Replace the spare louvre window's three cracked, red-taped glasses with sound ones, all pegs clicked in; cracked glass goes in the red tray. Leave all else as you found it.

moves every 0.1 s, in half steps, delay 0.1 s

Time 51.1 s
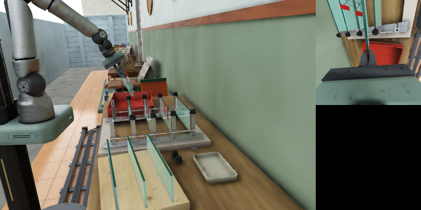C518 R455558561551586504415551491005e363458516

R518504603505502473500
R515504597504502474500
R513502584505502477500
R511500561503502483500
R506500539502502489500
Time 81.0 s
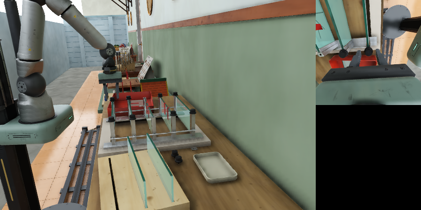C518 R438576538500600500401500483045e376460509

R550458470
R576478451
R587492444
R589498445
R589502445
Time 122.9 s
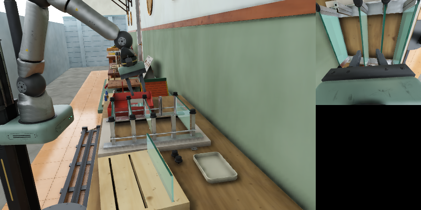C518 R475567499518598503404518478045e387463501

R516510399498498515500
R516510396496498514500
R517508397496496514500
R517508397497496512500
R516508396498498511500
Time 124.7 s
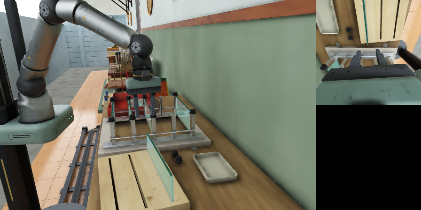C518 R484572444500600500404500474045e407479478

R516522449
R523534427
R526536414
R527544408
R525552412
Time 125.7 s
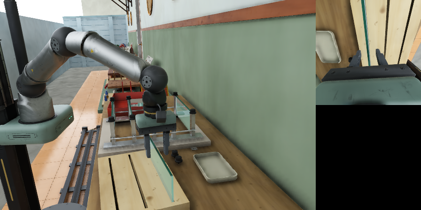C518 R494594411500600500404500474045e421508458

hold
hold
R500500500500500500460
R500500500500500500460
R500500500500500500473
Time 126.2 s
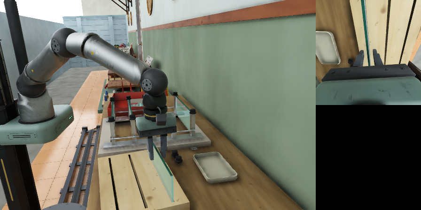C518 R494594411500600500404500474005e421508458

hold
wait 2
R500474500
R500448500
R501426503
R498414506
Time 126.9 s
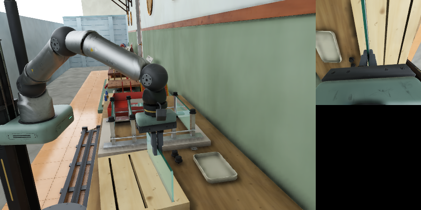C518 R494587411500600500404500474005e420505459

R495404516
R493398526
R496400540
R499410554
R502440575500502500500
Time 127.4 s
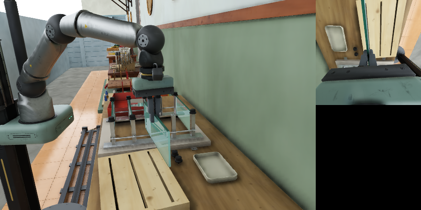C518 R493561419500600500404500474005e415493466

R507468594500504500500
R512488605
R514496606500502500500
R514500606502504501500
R513498607502504501500
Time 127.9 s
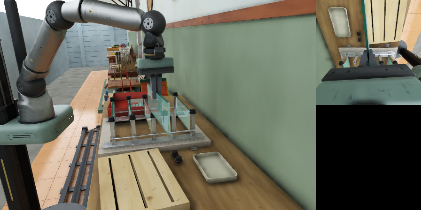C518 R496555445500600500403500476005e412483479

R513498607
R514498606500502500500
R514500606500504500500
R511500606500504500500
R513498607
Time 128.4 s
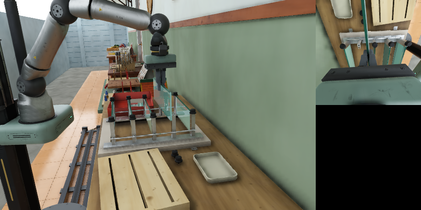C518 R500556475500600500402500480005e412479492

R514498606500502500500
R514500606500504500500
R513500603
R512508590501502498500e512506541
R507518571
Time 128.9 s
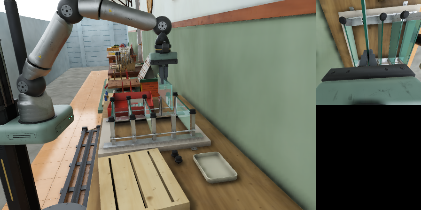C518 R504557506500600500401500483005e415479503

R503524540
R501522513
R501514503
R499506502
hold
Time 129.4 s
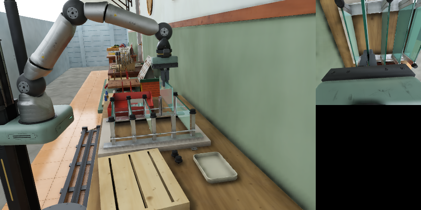C518 R504562512501600500401501483005e417480505

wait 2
R500498500
R500500500
R500508500500502500500
R500518500
R500522500
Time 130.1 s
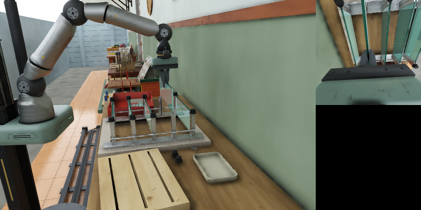C518 R504564512500600500401500484005e417481505

R498518499499500502500
R498508499
hold
hold
R500520500
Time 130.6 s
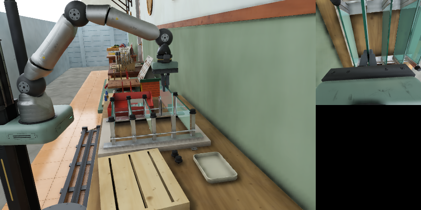C518 R504567512500600500401500484005e418482505

R500542500
R500560500
R500564500
R500562500
R498554499
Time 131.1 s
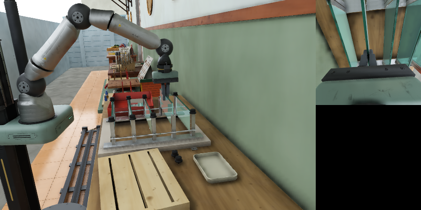C518 R504581512500600500401500484005e423486505

R498536499
R500520500
R500510500
hold
R500500500
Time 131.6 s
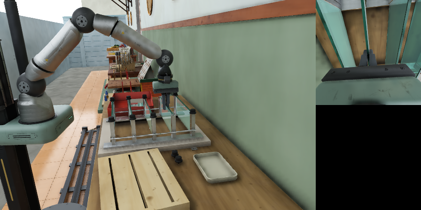C518 R504589512500600500401500484005e425488504

hold
hold
R500502500500500500539
hold
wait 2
R500484500
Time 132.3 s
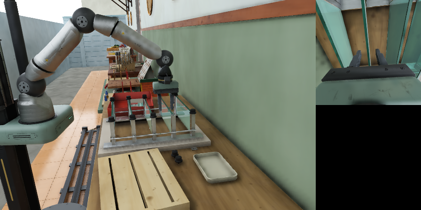C518 R504590512500600500401500484044e425488504

R500460500
R501436491
R502420475
R504432448
R506464419
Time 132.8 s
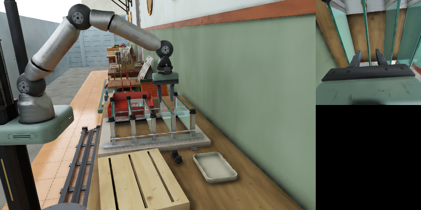C518 R505575508500600500401500484044e420484502

R508490401
R508498397
R508500397
R508502397
R508500397
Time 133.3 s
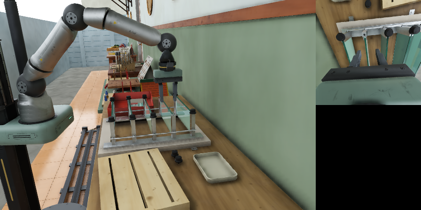C518 R507572480500600500401500484044e421487490

R508502397
R507512398500500500492
R507528403
R507552422
R505578447
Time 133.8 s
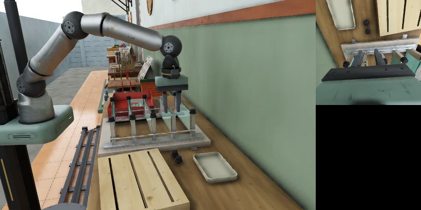C518 R509578451499600500401499484036e425498477

R502588471
R500582488
R501562498
R502540501
R500522500
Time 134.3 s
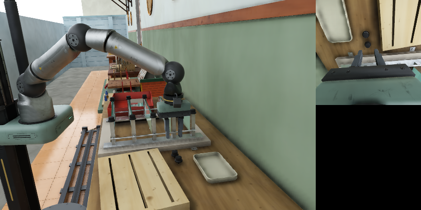C518 R509597447499600500401499484036e429506474

R500512500
hold
hold
R499500502
hold
R500500500
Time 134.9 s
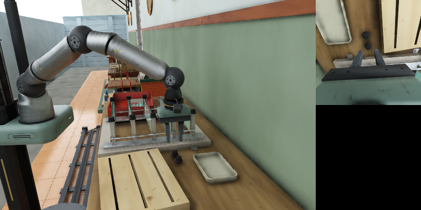C518 R509599447500600500401500484036e430506474

R500508500
R500526500
R500540500
R502546501
R501542503
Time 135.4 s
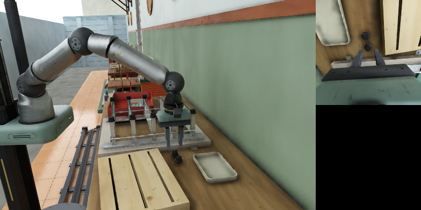C518 R509607447500600500401500484036e431510473

R501532503
R500518500
R500508500
hold
hold
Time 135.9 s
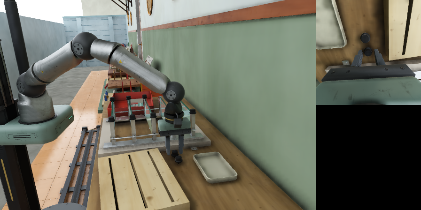C518 R509611448500600500401500484036e432512473

R501500498500500500464
hold
hold
hold
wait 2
R500470500
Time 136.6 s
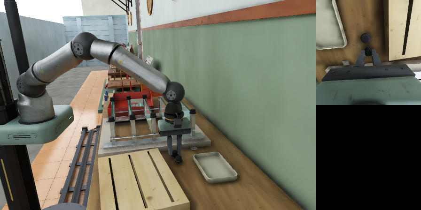C518 R509611447499600500401499484021e432512473

R500438500
R499414502
R500400500
R501392503
R500394512e482460522
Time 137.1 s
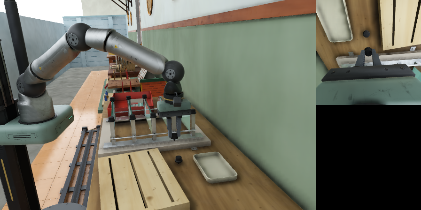C518 R509588448500600500401500484021e427502475

R501406536
R502422560
R503452585
R504480599
R503508589
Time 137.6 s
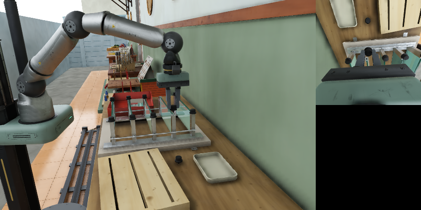C518 R510570466500600500401500484021e424492485

R502528568
R501536536
R501530513
R500518500
R500510500
